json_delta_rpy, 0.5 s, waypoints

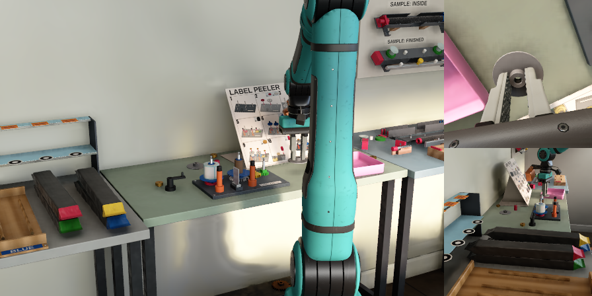R 558 -82 52, 0 0 -100, 0 100 0, 18. Camera -1042 405 568, 95 -15 -28, -16 -99 -1

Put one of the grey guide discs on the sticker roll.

{"arm": {"position": {"x": -39.4, "y": 143.8, "z": 67.9}, "rotation": {"roll": 0.0, "pitch": 0.0, "yaw": 0.1}, "grip": 0.00}}
